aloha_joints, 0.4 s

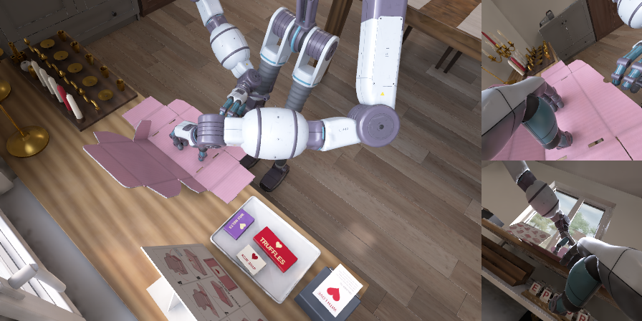R joints 12 35 -80 98 -102 -68 122, 347 7 708, 82 24 -51, 49 15 86, 81, tips 21 7 153, 30 109 154, 6 109 154. L joints 41 34 -52 98 70 -64 -46, 552 39 783, -1 0 -100, -6 100 0, 61, tips 21 -17 154, 30 -99 155, 6 -99 154. Torso joints 552. Camera 956 563 1720, -44 -34 -83, -68 73 6
[0.714, 0.597, -0.904, 1.705, 1.224, -1.123, -0.809, 0.51, 0.021, -0.017, 0.154, 0.030, -0.099, 0.155, 0.006, -0.099, 0.154, 0.210, 0.608, -1.398, 1.703, -1.773, -1.187, 2.122, 0.68, 0.021, 0.007, 0.153, 0.030, 0.109, 0.154, 0.006, 0.109, 0.154, 0.552]

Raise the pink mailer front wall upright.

[0.706, 0.594, -0.905, 1.688, 1.227, -1.109, -0.830, 0.51, 0.021, -0.018, 0.154, 0.029, -0.098, 0.155, 0.006, -0.100, 0.155, 0.219, 0.578, -1.401, 1.654, -1.798, -1.201, 2.145, 0.68, 0.021, 0.008, 0.153, 0.030, 0.109, 0.154, 0.006, 0.109, 0.154, 0.551]
